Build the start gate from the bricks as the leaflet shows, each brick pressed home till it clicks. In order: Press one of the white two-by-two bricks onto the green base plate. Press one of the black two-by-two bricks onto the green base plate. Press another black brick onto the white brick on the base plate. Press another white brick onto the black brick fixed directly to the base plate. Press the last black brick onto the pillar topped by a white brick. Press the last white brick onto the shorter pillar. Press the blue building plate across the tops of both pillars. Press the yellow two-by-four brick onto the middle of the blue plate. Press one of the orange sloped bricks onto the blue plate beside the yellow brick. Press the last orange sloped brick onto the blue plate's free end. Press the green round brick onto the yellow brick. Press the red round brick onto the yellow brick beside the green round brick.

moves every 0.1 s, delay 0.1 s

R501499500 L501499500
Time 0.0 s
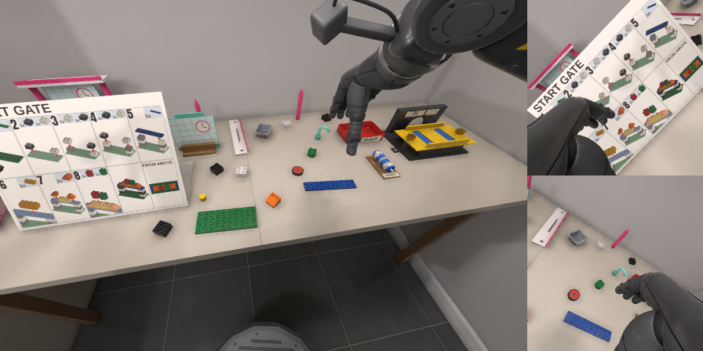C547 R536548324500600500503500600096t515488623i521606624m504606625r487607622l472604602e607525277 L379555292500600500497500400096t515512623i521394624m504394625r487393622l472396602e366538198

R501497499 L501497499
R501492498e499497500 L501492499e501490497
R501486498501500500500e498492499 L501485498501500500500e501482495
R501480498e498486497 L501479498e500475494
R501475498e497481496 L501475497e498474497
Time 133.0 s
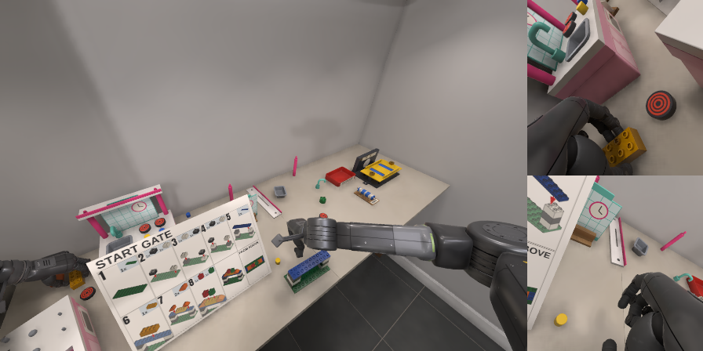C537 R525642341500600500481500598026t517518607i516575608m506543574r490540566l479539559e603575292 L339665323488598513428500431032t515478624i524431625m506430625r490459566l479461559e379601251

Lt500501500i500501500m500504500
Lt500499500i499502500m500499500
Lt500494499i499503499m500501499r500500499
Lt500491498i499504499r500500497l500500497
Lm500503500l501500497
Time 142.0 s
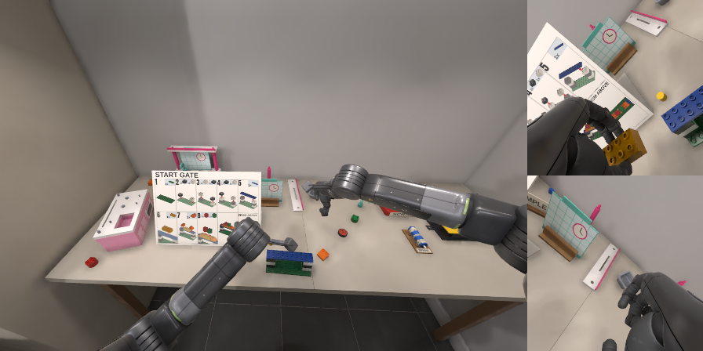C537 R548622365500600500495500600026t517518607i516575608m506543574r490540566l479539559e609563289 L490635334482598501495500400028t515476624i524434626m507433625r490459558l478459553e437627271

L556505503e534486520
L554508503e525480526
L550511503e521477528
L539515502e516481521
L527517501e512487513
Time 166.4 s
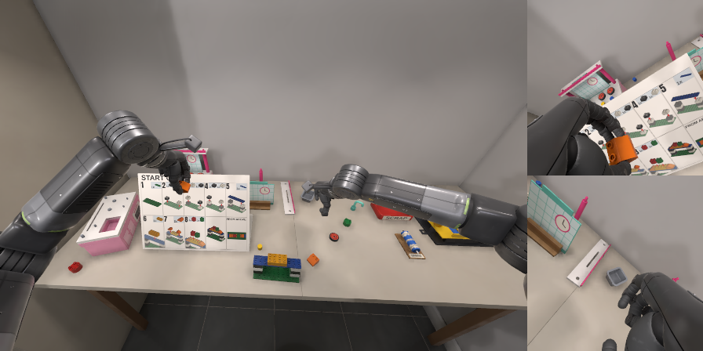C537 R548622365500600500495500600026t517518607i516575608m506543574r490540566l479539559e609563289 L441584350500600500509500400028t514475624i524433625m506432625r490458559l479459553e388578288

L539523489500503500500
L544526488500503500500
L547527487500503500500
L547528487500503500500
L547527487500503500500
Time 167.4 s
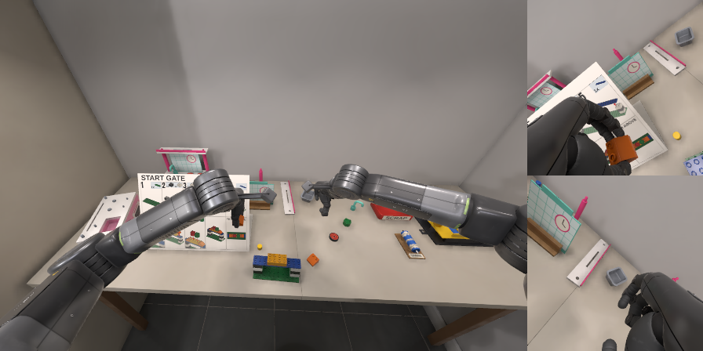C537 R548622365500600500495500600026t517518607i516575608m506543574r490540566l479539559e609562289 L482609339499600499501499400028t514475624i524433625m506432625r490458559l479459553e412594297

L546528487501503499500e533514503
L545528487500503499500
L545529487
L544530488500503500500
L541532489500503500500
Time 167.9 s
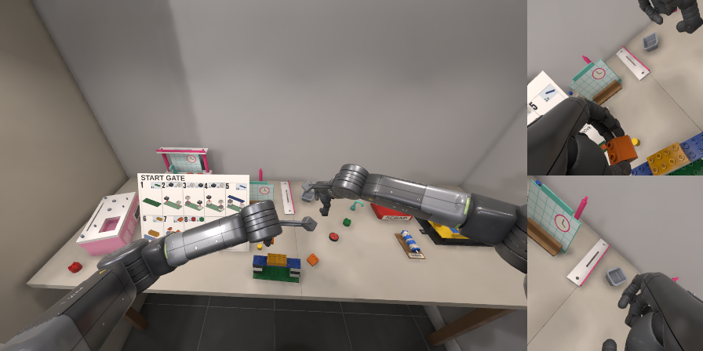C537 R548622365500600500495500600026t517518607i516575608m506543574r490540566l479539559e609562289 L505623333500600499495499400028t514475624i524433625m506432625r490458559l479459553e429601298

L536531490501503500500
L528530491501503499500
L519525493501503499500t502494499i499504499e512507495
L509516496
hold
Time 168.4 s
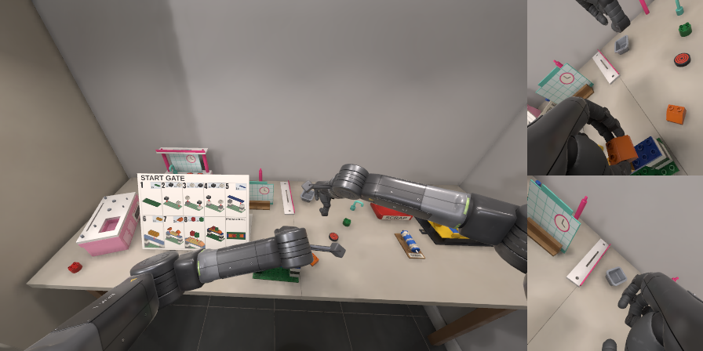C537 R548622365500600500495500600026t517518607i516575608m506543574r490540566l479539559e608562289 L521639329499600500490500400028t515476624i524433625m506432625r490458559l479459553e441607295

hold
hold
hold
Lt500493499i500503499
L498499500
hold
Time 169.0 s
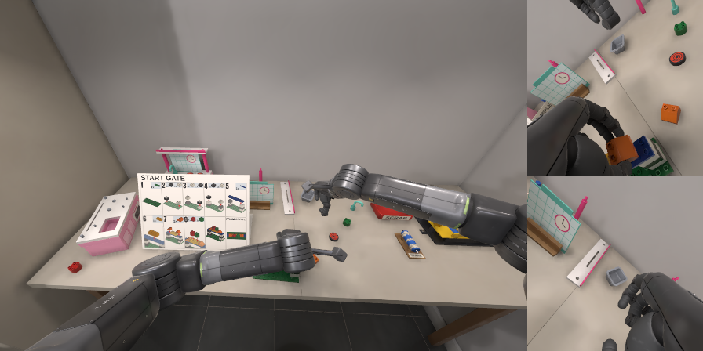C537 R548622365500600500495500600026t517518607i516575608m506543574r490540566l479539559e609562289 L522640329500600500490500401028t516476624i523433625m506433625r490458559l479459553e442607295

hold
L499498499
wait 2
L498506500500501500500t499491498i500505499m500504499
L497512500t500482495i499509498m500508497
L496514500500501500500t502473491i498513496m499513495l500500499
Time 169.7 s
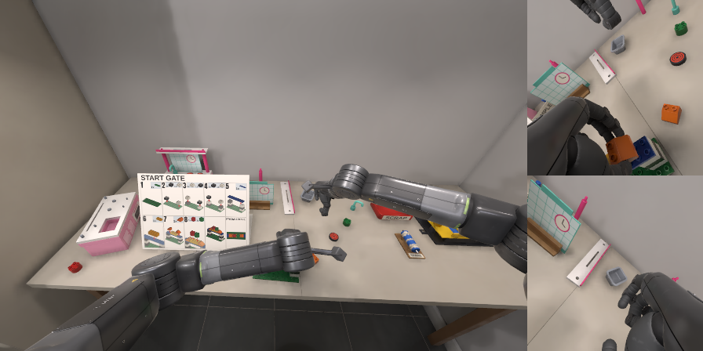C537 R548622365500600500495500600026t517518607i516575608m506543574r490540566l479539559e609562289 L522641329500600500489500401028t515475624i524433625m506433625r490458559l479459553e441607295

L497511500t503472491i498513496r500499498
L498508499i498514496m499514495l500499498
L498505499r500499498
L498502499
L499502500
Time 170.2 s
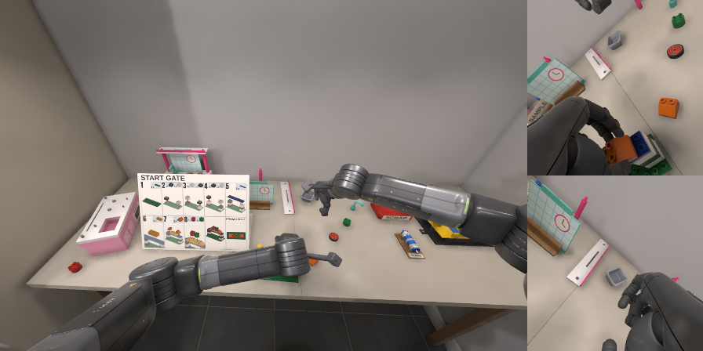C537 R548622365500600500495500600026t517518607i516575608m506543574r490540566l479539559e609562289 L521646329500600500488500401026t514474624i523433625m505433625r490457557l478458551e440609293

L499502499
L499502499
hold
L499501499
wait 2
L499504499
L499506499
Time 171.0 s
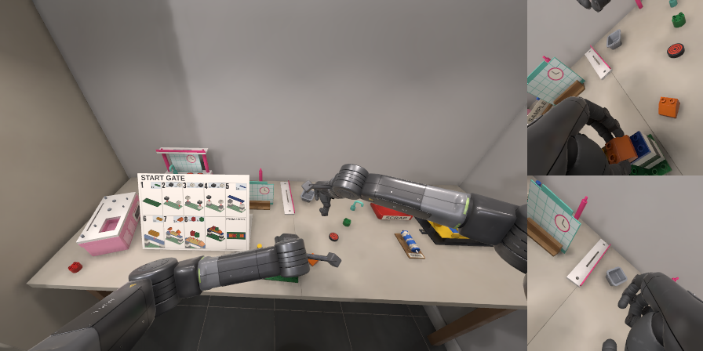C537 R548622365500600500495500600026t517518607i516575608m506543574r490540566l479539559e609562289 L521647330500600500489500401026t515474624i523434625m505434625r490457556l478458551e440609293

L499509499
L499511499
L499510498
Lt503471490m500512495
hold
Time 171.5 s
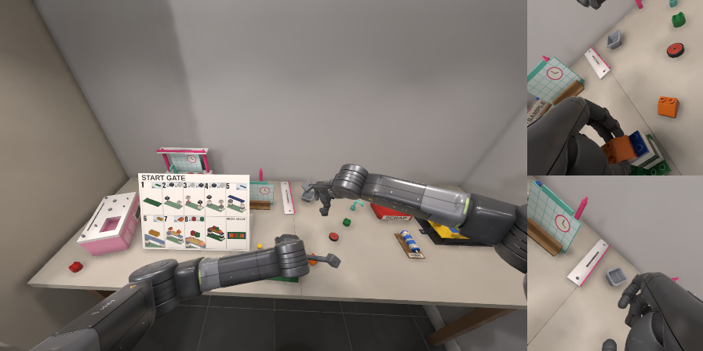C537 R548622365500600500495500600026t517518607i516575608m506543574r490540566l479539559e609563289 L521648330500600501489501401026t514475624i523434625m505434624r490457556l478458551e440610294

hold
L498503499t502485496i500506498m500506498
L498499498t500500501i500501500m500500501
L499498499t500501500i500499500m500499500
Lt500501500i500499500m500499500
Lt500501500i500498500m500498500
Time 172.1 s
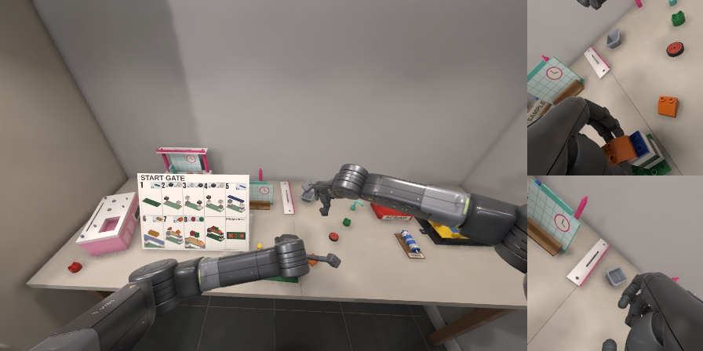C537 R548622365500600500495500600026t517518607i516575608m506543574r490540566l479539559e608562289 L521648330500600500489500401030t514477625i523433625m505433625r490457556l478458551e440610293

Lt500502500i500497500m500498500
Lt500508499i500492500m500492500r500501502l501502502
Li500491500m500491500r500502506l500501503
Lt500505500m501493500r500500505l500502506
Lr500501503
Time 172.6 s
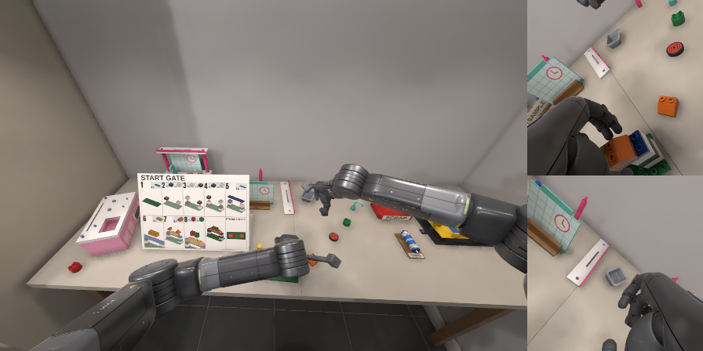C537 R548622365500600500495500600026t517518607i516575608m506543574r490540566l479539559e609562289 L521648330500600500489500401046t514484624i523423625m505424625r490459560l478460554e440610293

Ri500501500 Lr500500502l500500503
Rt500497505i500505507m500500507 Lt501500500r500500502l501500502
Rt502489514i501515515m499507526 Lr500500502
Rt502479516i503524515m499532545 Lr500500502
Rt498475510i506519508m499556541 Ll500500501
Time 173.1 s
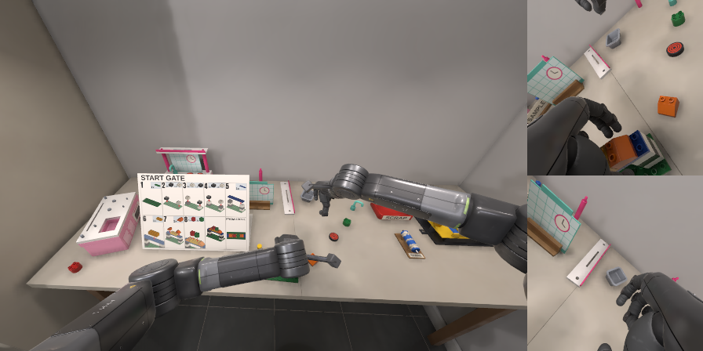C537 R548622365500600500495500600042t518510618i516588621m506546594r490540566l479539559e609562289 L521648330500600500489500401048t515485624i523422625m506422625r490459564l479461559e440610293

Rt500482502m501548521 Lr500501501
Rt498492499i505505499m503531504 Lr500501501
Rt498497499m502513499
Lr500500501
Ri500501500
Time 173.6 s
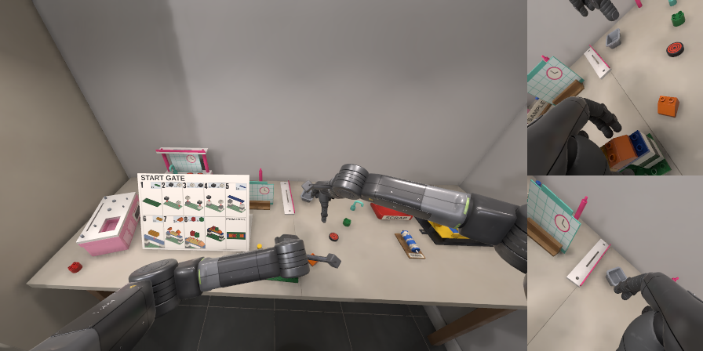C537 R548622365500600500495500600096t516488623i524605624m506605625r490540566l479539559e609562289 L521648330500600500489500401048t515485624i523422625m506422625r490460566l478461559e440610293

L498491499
L497477499e500490508
R498504494500497500500t500511501i500491501m500493500 L487469499
R497513486500491500500t500517501i500488501m500488500 L469473499
R496524477500486500500t500516501i500488500m500487500 L453483499
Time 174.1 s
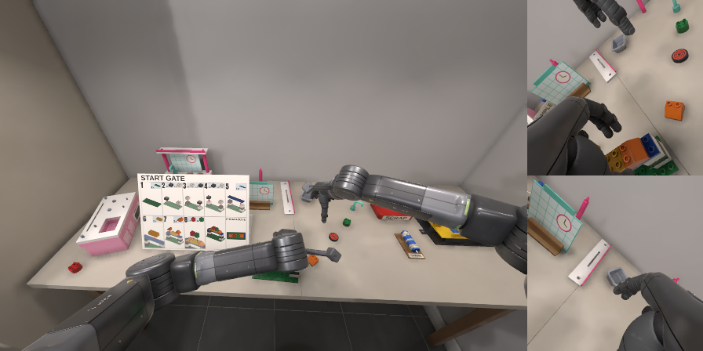C537 R548623364500600500492500600091t515495624i524600625m507601625r490540566l479539559e609563288 L518640329500600500489500401048t515485624i523422625m506422625r490460566l478461559e438607295

R496531471500484500500t500513500i500488500m500487500 L445490500
R495535468500484500500t500512500i500488500m500488500 L444496499e447493489
R495538467500484500500t500506500i500488500m500488500 L443499499e445491486
R495537469500484501500t500504500i500495500m500495500 L444499499
R495535471500484501500t500499500i501500500m500499500 L444499500
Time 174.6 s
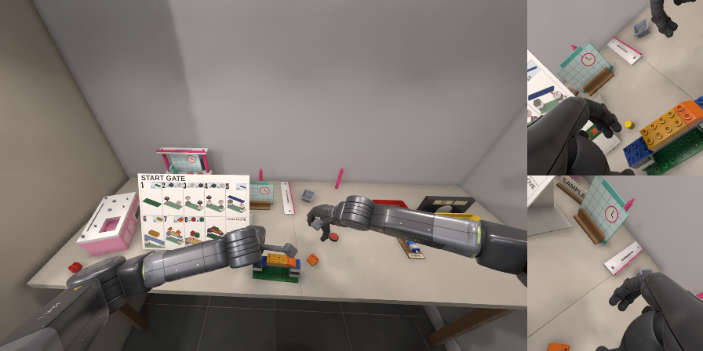C537 R546640350500600500466500594053t515513624i524580625m507581625r490540566l479539559e615569282 L492637330500600500489500401048t515485624i523422625m506422625r490460566l478461559e415604291

R497531475500484500500t500508500i500497500m500498500r500500499 L443498500
R497527480500484500500t500501500i500498500r499500500 L443499499
R498519488501488500500t500506500i499496500m500496500r500500499 L444499499e452477471
R499509494500494500500t500498500i499500500m500499500r500501500 L445499499e454473469
Ri500501500 L444498500
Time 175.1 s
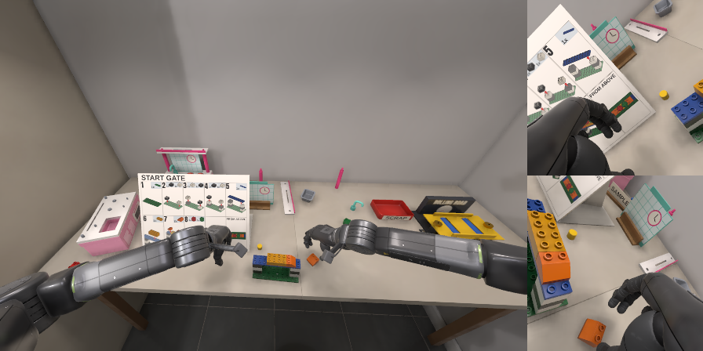C537 R545653341500600500444500583045t515518624i523577625m507578625r490540566l479539559e617573278 L464636330500600500488500401048t515485624i523422625m506422625r490460566l478461559e390597278

Rr500500501 L444499499
L444499499
L444499499
L445499500
L448499500
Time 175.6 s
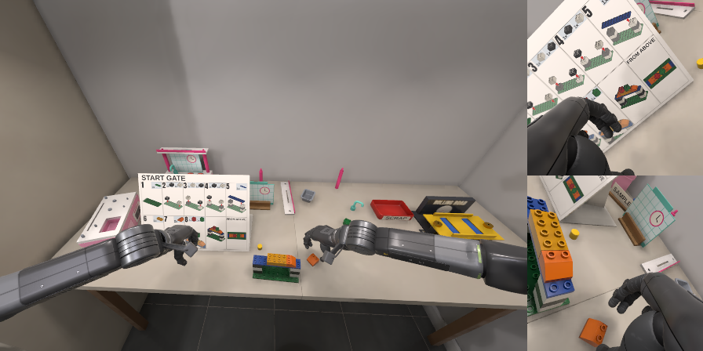C537 R545653341500600500444500583048t515515624i524579625m507578625r490540566l479539559e617573278 L437636330500600500488500401048t515485624i523422625m506422625r490460566l478461559e371582261

L454498500
L461498500
L473499499
R501500499 L487499499
hold
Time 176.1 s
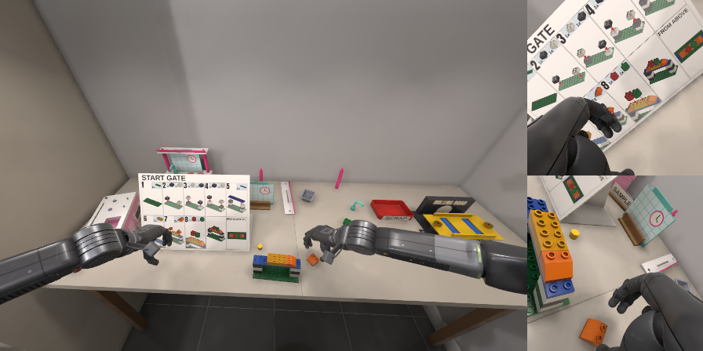C537 R545653341500600500444500583048t515515624i524579625m507578625r490540566l479539559e617573278 L418636330500600500488500401048t515485624i523422625m506422625r490460566l478461559e364569249

hold
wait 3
L501499500
L502500500
hold
hold
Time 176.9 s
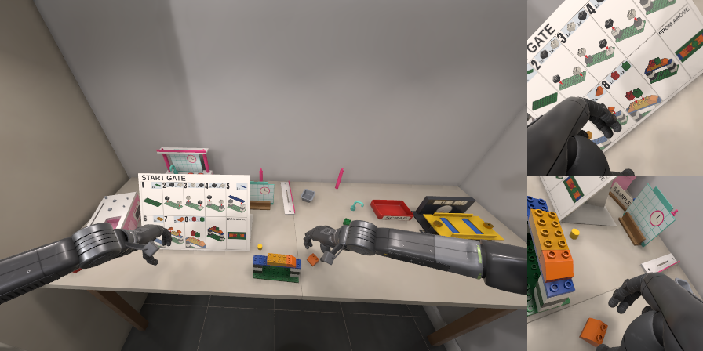C537 R545653341500600500444500583048t515515624i524579625m507578625r490540566l479539559e617574278 L418636330500600500489500401048t515485624i523422625m506422625r490460566l478461559e364568248

hold
R500509500
R500518500
R500524500
R500522501t500503500i500497500m500498500
R500518500t500505500i500495500m500495500
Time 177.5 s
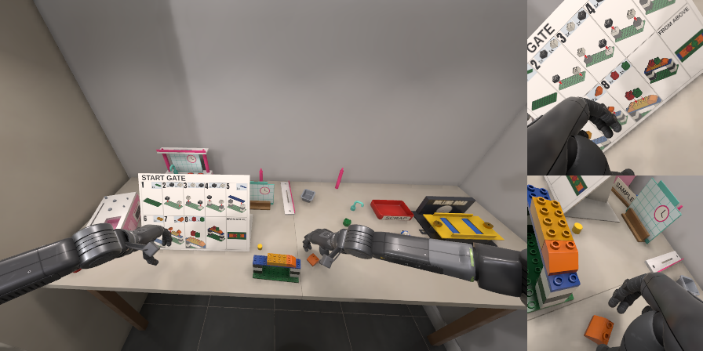C537 R545659341500600500444500583048t515515624i524579625m507578625r490540566l479539559e616577279 L418636330500600500489500401048t515485624i523422625m506422625r490460566l478461559e364569248

R500512500t500505500i500495500
R500507499t500504500i500495500m500495500
R501503499t500504500i500495500m500496500
R501501499t500504500i500495500m500496500
Rt500504500i500495500m500496500
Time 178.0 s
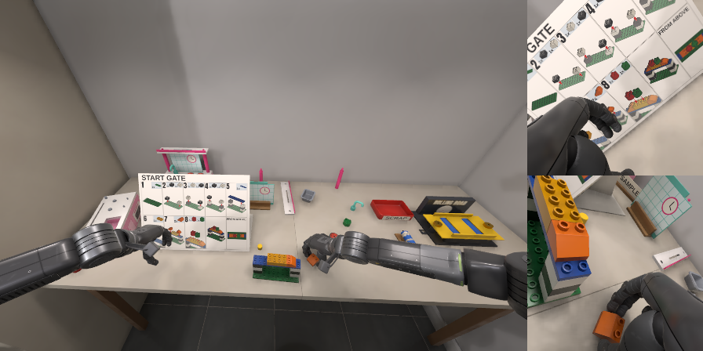C537 R545665341500600500444500583035t515521624i524571625m506571625r490540566l479539559e614580279 L418636330500600500489500401048t515485624i523422625m506422625r490460566l478461559e364569248

Rt500504500i500495500m500496500
R500499500t500499500i500499500m500495500
Rt500503500i500499500m500499500r500500499
Rt501508498i500497499m500499499r500500497l500500498
Rt501509498
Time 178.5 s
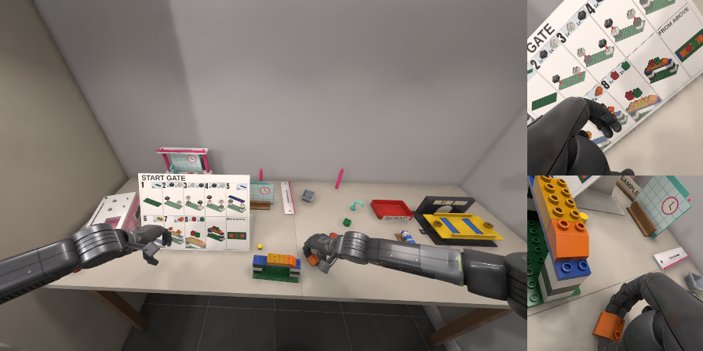C537 R545666341500600500444500583029t515523625i524567626m507567625r490540566l479539559e614580279 L418636330500600500489500401048t515485624i523422625m506422625r490460566l478461559e364569248

Ri499495499m500497499r500500497l501500497
Rr500500497
R500491499501501500500r500500497l501501498
R500477499501504500500t500507499r500500497l500500498
R497461499500508500500
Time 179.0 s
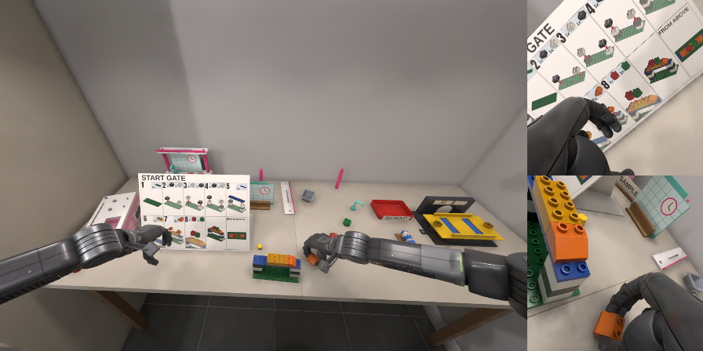C537 R545664341500600501445500583028t515524624i524567626m507568625r490540561l479540555e614580279 L418637330500600500489500401048t515485624i523422625m506422625r490460566l478461559e364569248

R491451498500512500500r500501498l500501498
R481450495500515500500e499487507
R470454493500516500500
R459463491500516500500i500496499r499501499
R453474491500515500500
